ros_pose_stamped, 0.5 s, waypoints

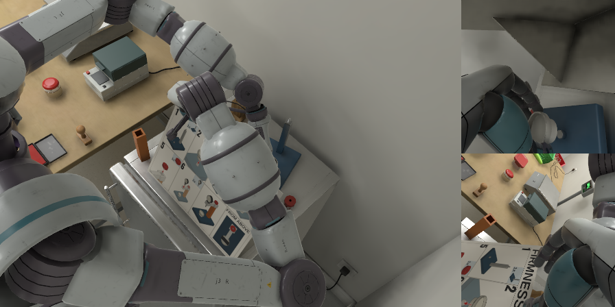R 478 -14 312, 35 -6 -93, 7 100 -4, 54, tips 22 21 154, 30 95 155, 6 95 154. L 644 -166 95, 32 -23 -92, 61 79 1, 49, tips 22 -24 153, 30 -92 155, 6 -94 154. Base. Camera 67 -531 1150, 40 37 -84, 74 -66 7
right_pose: {position: {x: 0.4783, y: -0.0137, z: 0.3120}, orientation: {x: 0.033, y: 0.983, z: -0.026, w: 0.181}}
right_gripper: {position: 0.0540}
right_thumb: {thumb_x: 0.0215, thumb_y: 0.0206, thumb_z: 0.1535}
right_index: {index_x: 0.0297, index_y: 0.0950, index_z: 0.1547}
right_middle: {middle_x: 0.0059, middle_y: 0.0949, middle_z: 0.1539}
left_pose: {position: {x: 0.6435, y: -0.1659, z: 0.0953}, orientation: {x: 0.315, y: 0.928, z: -0.060, w: 0.192}}
left_gripper: {position: 0.0489}
left_thumb: {thumb_x: 0.0216, thumb_y: -0.0240, thumb_z: 0.1530}
left_index: {index_x: 0.0303, index_y: -0.0924, index_z: 0.1545}
left_middle: {middle_x: 0.0057, middle_y: -0.0943, middle_z: 0.1545}
base: {forward: 0.0000, left: 0.0000, turn_left: 0.000}

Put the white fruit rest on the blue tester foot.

right_pose: {position: {x: 0.4113, y: 0.0757, z: 0.2557}, orientation: {x: 0.059, y: 0.984, z: -0.016, w: 0.165}}
right_gripper: {position: 0.0535}
right_thumb: {thumb_x: 0.0218, thumb_y: 0.0210, thumb_z: 0.1537}
right_index: {index_x: 0.0297, index_y: 0.0953, index_z: 0.1552}
right_middle: {middle_x: 0.0059, middle_y: 0.0955, middle_z: 0.1542}
left_pose: {position: {x: 0.6446, y: -0.1649, z: 0.0884}, orientation: {x: 0.313, y: 0.927, z: -0.060, w: 0.195}}
left_gripper: {position: 0.0350}
left_thumb: {thumb_x: 0.0225, thumb_y: -0.0403, thumb_z: 0.1502}
left_index: {index_x: 0.0298, index_y: -0.0817, index_z: 0.1527}
left_middle: {middle_x: 0.0059, middle_y: -0.0878, middle_z: 0.1532}
base: {forward: 0.0000, left: 0.0001, turn_left: 0.000}
